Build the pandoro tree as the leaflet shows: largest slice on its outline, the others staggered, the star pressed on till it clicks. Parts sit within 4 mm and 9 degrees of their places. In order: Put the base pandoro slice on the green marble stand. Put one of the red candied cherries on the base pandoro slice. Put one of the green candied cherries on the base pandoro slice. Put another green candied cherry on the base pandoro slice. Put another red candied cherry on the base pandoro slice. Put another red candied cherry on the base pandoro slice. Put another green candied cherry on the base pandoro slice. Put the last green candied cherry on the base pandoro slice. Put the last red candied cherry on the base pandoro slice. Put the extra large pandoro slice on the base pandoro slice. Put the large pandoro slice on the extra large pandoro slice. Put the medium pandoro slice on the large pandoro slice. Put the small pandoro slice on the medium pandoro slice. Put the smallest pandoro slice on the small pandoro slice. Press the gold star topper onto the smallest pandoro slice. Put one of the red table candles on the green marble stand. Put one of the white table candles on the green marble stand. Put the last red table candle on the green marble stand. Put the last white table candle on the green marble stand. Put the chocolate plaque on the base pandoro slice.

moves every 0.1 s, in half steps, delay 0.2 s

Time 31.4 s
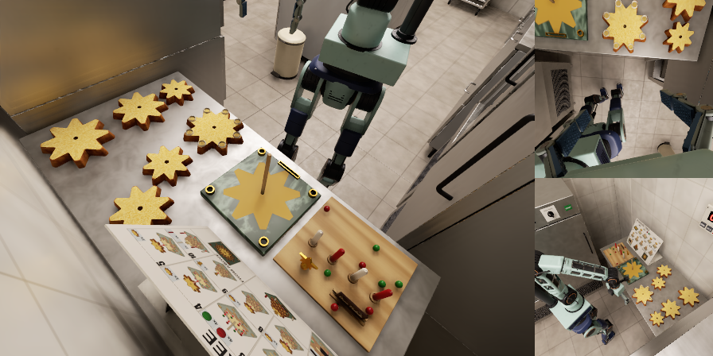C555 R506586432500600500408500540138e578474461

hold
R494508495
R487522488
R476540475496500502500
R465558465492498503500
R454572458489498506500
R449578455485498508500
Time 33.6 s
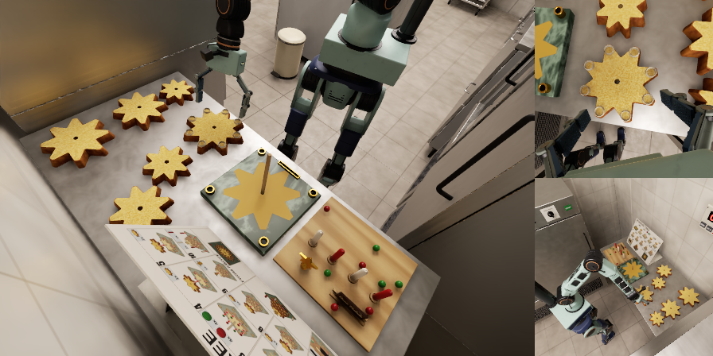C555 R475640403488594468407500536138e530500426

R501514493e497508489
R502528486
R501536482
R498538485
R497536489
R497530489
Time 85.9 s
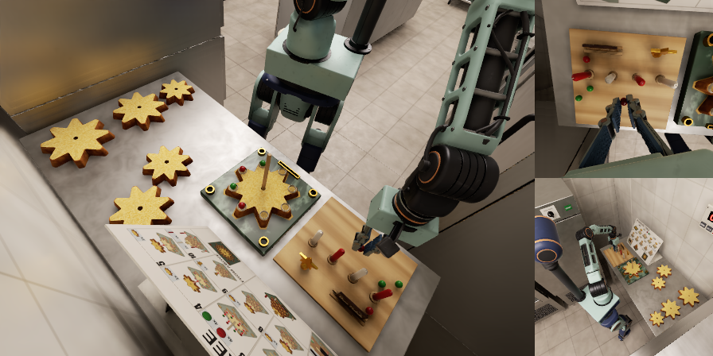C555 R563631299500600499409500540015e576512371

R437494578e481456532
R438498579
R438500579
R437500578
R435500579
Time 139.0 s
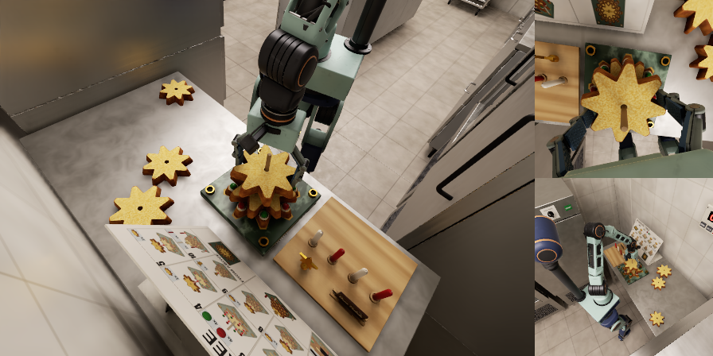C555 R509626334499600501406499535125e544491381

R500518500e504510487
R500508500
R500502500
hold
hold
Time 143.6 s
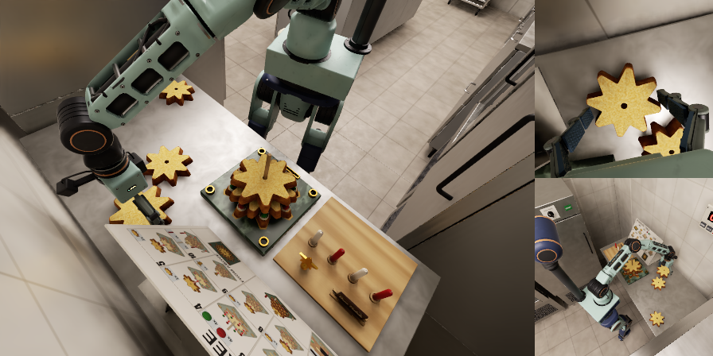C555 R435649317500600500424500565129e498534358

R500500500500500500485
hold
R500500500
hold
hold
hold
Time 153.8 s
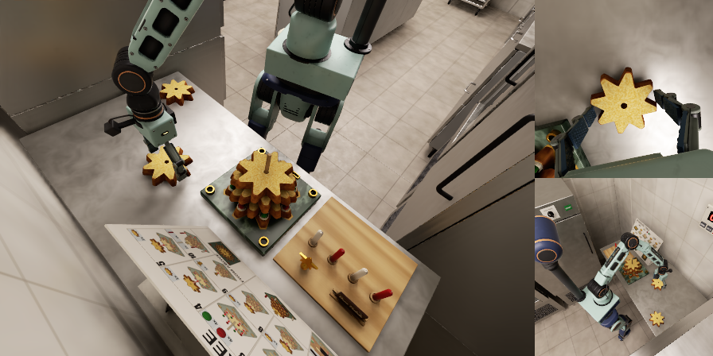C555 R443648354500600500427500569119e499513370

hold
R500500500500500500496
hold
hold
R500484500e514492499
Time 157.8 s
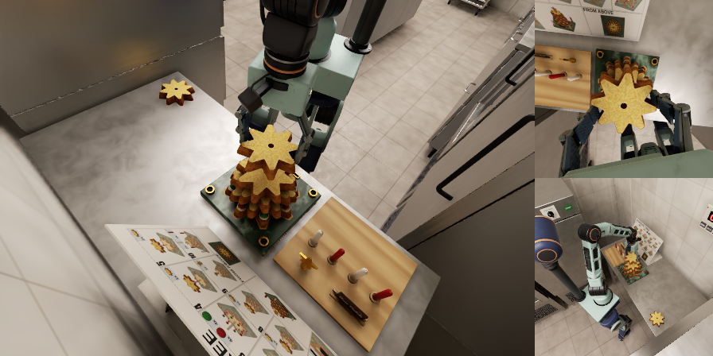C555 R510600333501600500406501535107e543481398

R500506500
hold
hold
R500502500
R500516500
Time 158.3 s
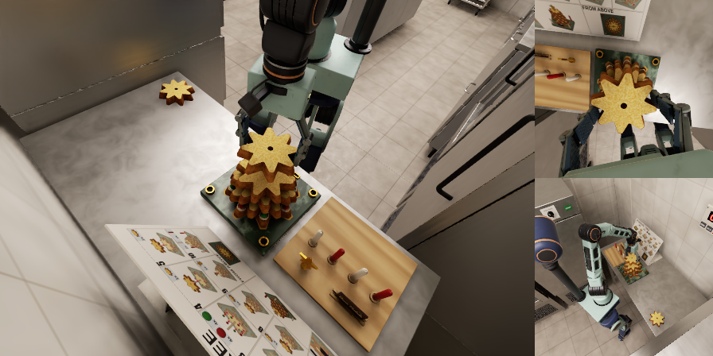C555 R509602333501600500406501535107e543482397

R500532500
R500546500
R500550500
R500542500
R500530500
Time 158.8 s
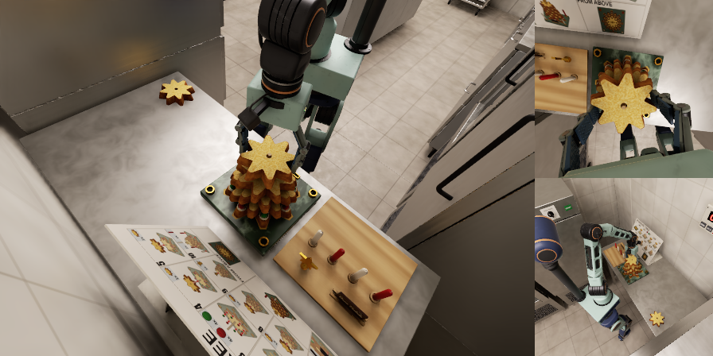C555 R509611334501600500406501535107e543485391

R500522500
R500516500
R500508500
hold
hold
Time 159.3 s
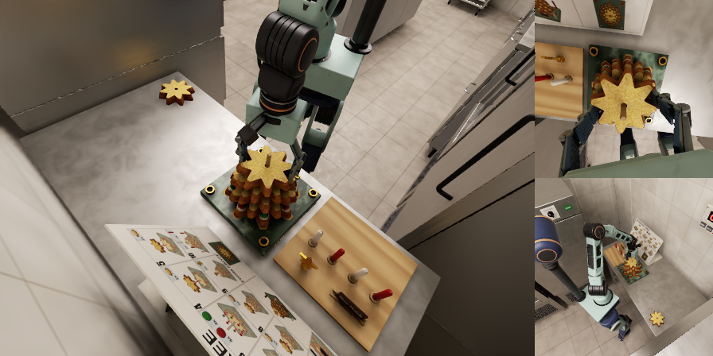C555 R509617334501600500406501535107e543487387

R500500500500500500511
hold
hold
hold
hold
hold
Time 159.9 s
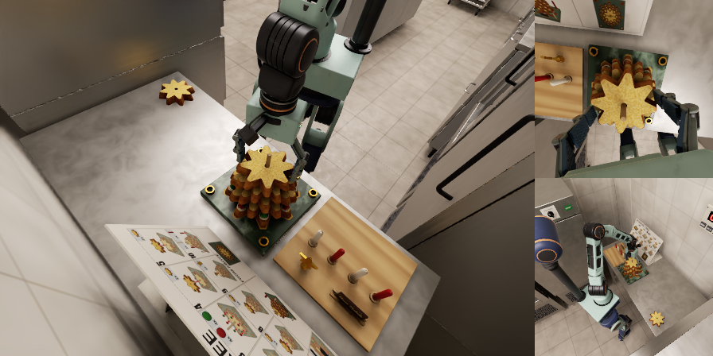C555 R509617334501600500406501535118e543487387

R500482500
R500462503
R496456513
R491460527500502500495
R480476555
R472494578501504499494
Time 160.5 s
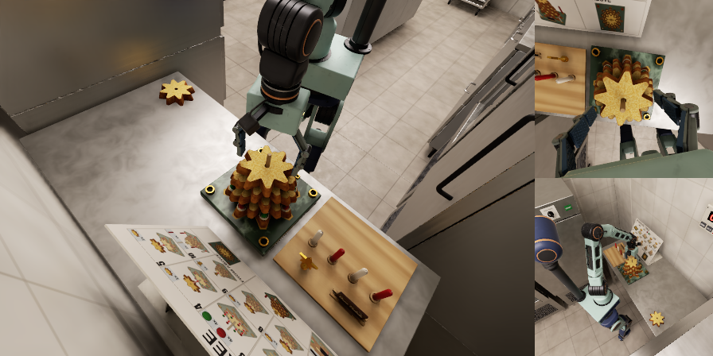C555 R509611335501600500406501535118e543484393

R463508591501506499500
R457518594501508501500
R450524595501512501500
R443524592501512501500
R437522586500512500500
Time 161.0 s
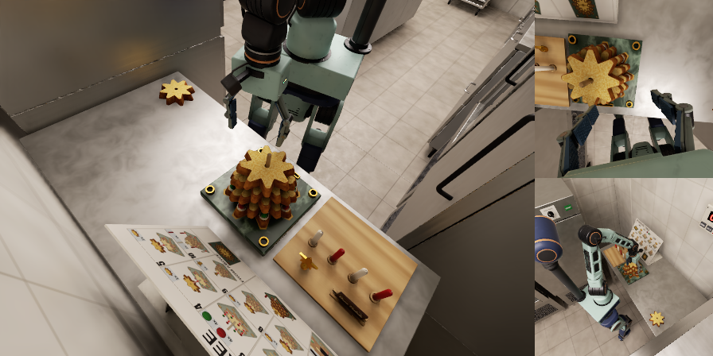C555 R499610358501600500409501541110e536477408

R433524585501512501500e479502497
R430524585501512501500e477506484
R428524584501512501500e467510480
R425522581501512501500
R428524578501512501500
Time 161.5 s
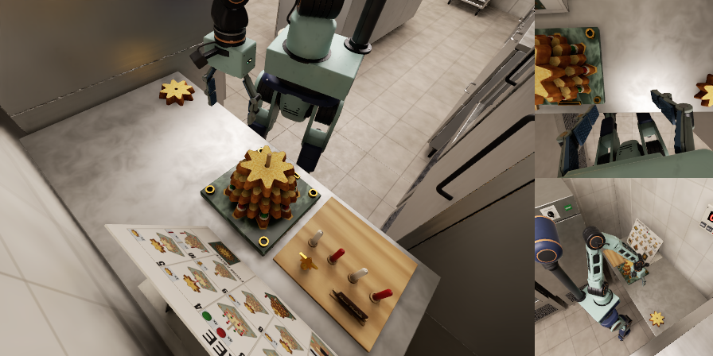C555 R481617382501600499414501551110e528478407

R425524578503512503500
R425522578503512503500
R424522580501512501500
R424522580501512501500
R427522577500512503500
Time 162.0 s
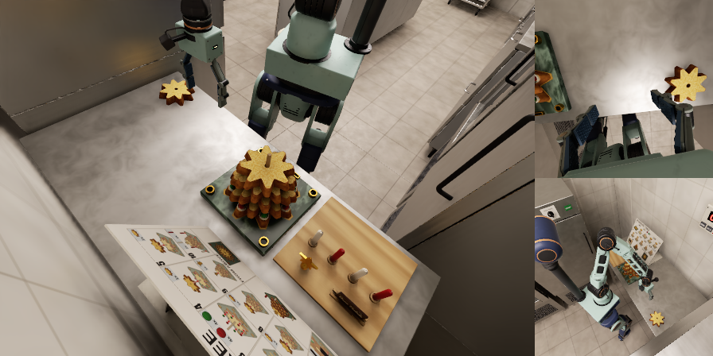C555 R463622401501600500419501559110e515482403

R425524578500510503500
R427524577501508501500
R432526571501508501500e431538507
R446530556
R461534543
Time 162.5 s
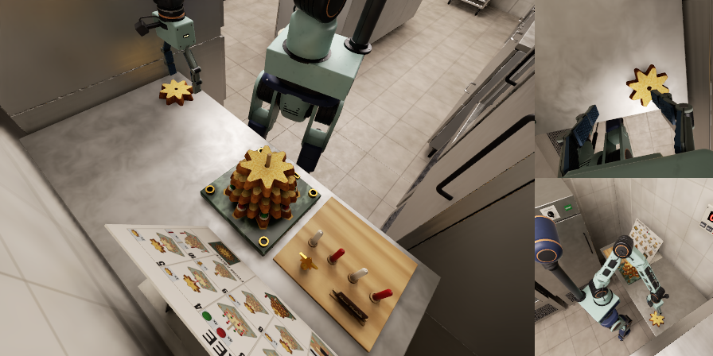C555 R441630424501600500426501568110e490492405

R478532524
R491526510
R497514500
hold
hold
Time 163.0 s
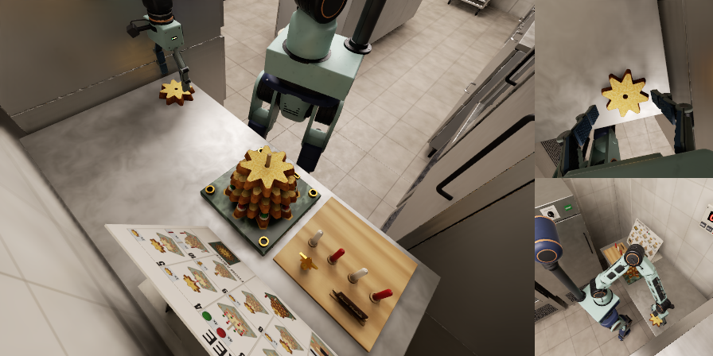C555 R434638432501600500427501569110e481498407

hold
hold
R499514501
R497530503
R497536503
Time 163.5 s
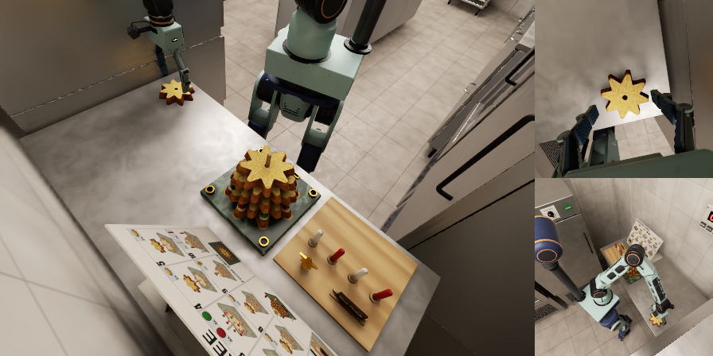C555 R434639432500600500427500569110e480499407

R499532501
R500526500
R500518500
R500510500
hold
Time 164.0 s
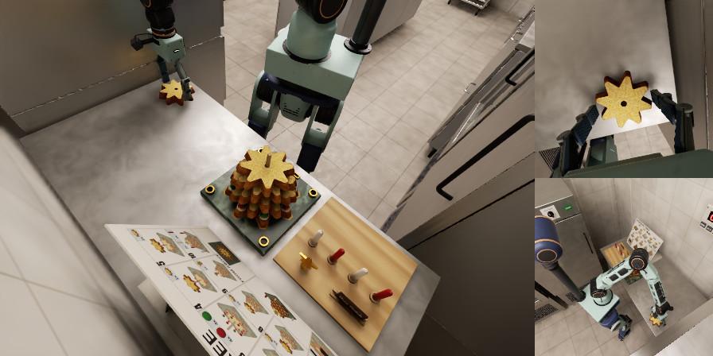C555 R433647432500600500427500569110e475503409

hold
R500500500500502500485
hold
hold
hold
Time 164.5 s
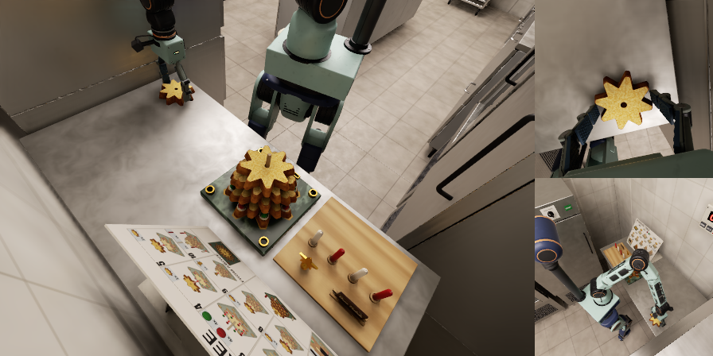C555 R433647433500600500428500569098e475504409

hold
R500500500500500500497
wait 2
R500480500
R501458499
R508436488
R520424475e566454479
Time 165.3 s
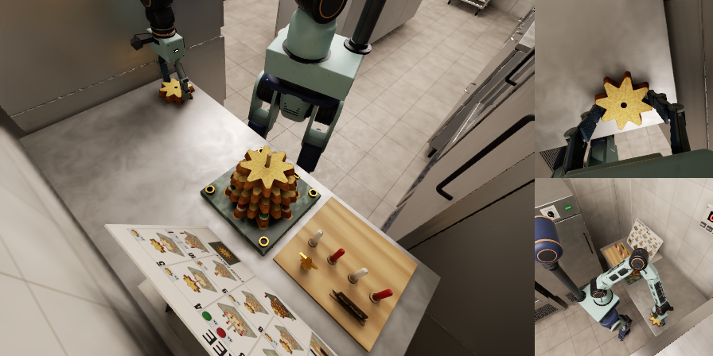C555 R433643432500600500428500569097e478501408

R536424455
R551432436
R559444424
R560456420
R564464415
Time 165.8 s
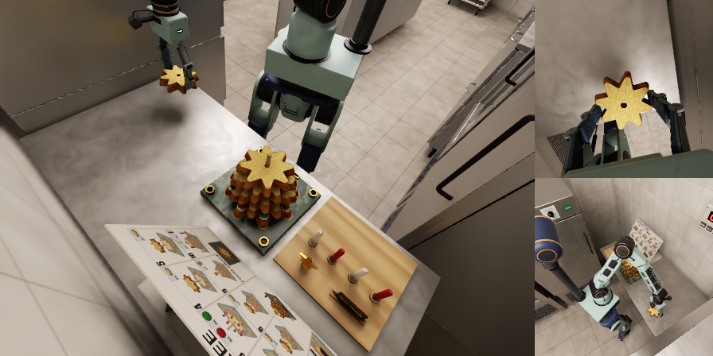C555 R444624419499600500428500569097e500487404

R566468417e576476494
R566468414
R566470414
R566470417
R566468414
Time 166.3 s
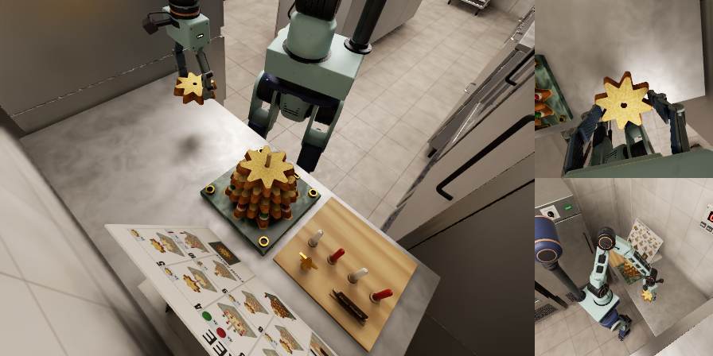C555 R461614396499600500428499569097e521480404

R564470415
R564470415
R565468418500500497500
R566468417
R564470415e527500497
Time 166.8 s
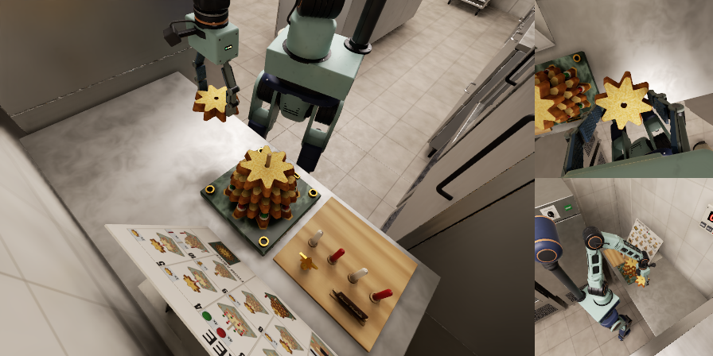C555 R480606372499600501428499569097e533477410

R566468414e528504490
R566468414
R563470417
R560472420
R559476424500498500500
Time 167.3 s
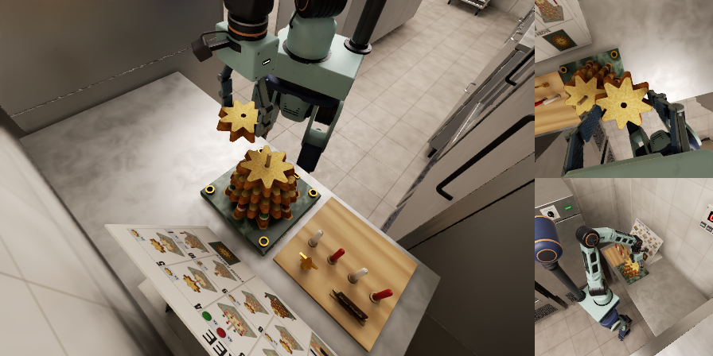C555 R497597349499600501428499569097e540478407

R551490436
R538504450
R521516471
R509520487
R503514497
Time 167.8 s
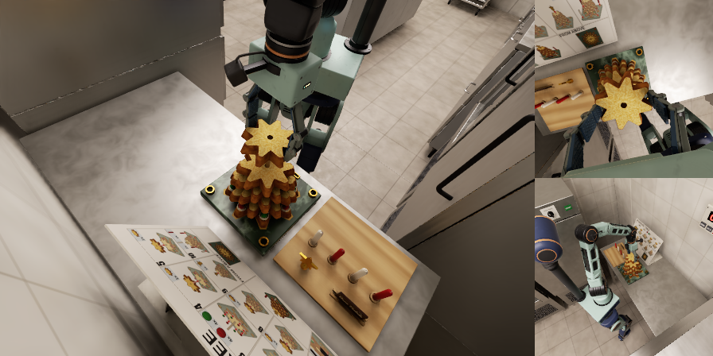C555 R509595334499600501427498569097e546480401

hold
hold
hold
hold
hold
hold
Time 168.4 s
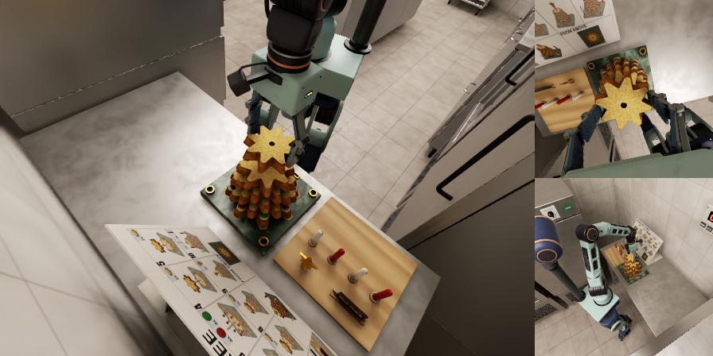C555 R510598334499600501427499569097e546481398

R500502500
R499506499499500499500
R497510500
R497510500499500499500
R500510500
R500510500
R500510500
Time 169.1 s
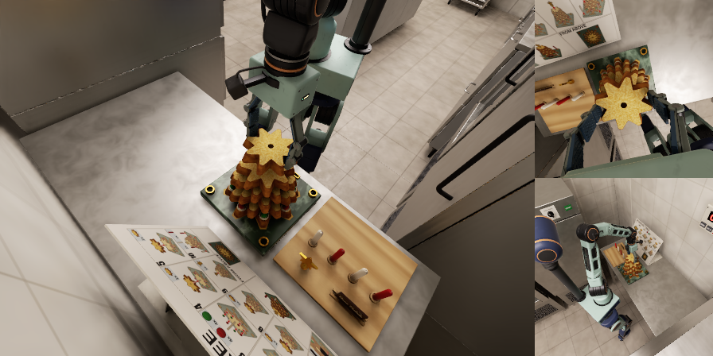C555 R509600333500600500427500569097e546482397

hold
hold
hold
hold
R500514500
R500530500
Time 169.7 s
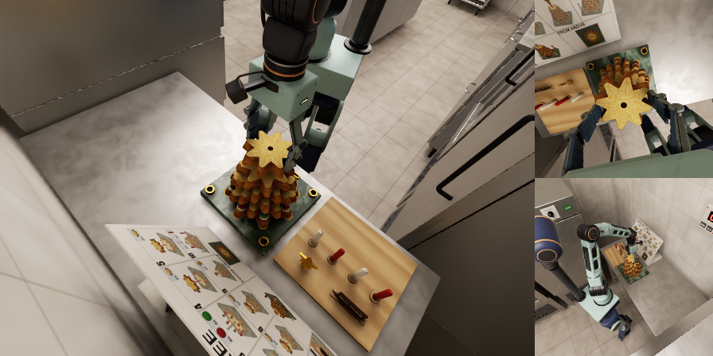C555 R509601333500600500427500569097e546482397

R500534500
R500528500
R500522500
R500516500
R500510500
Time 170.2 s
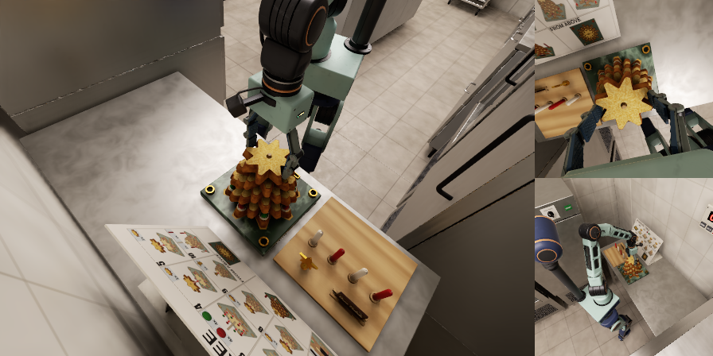C555 R509609333500600500427500569097e546485392

hold
hold
R501500501500500500511
hold
hold
hold
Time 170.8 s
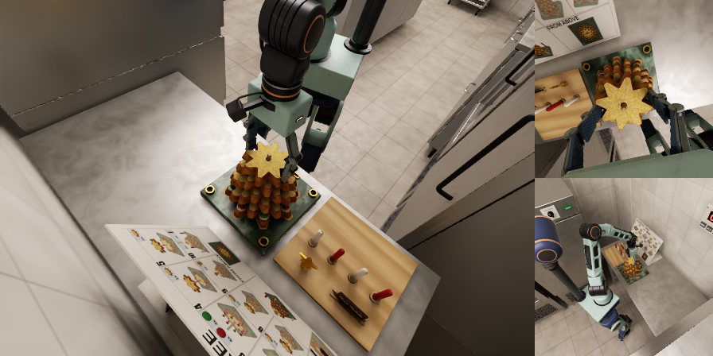C555 R509610334500600500427500569102e546485391

hold
hold
R500480500e505496510
R500460497500498500481e505490521
R505446491500494500500
R509444481500488500460
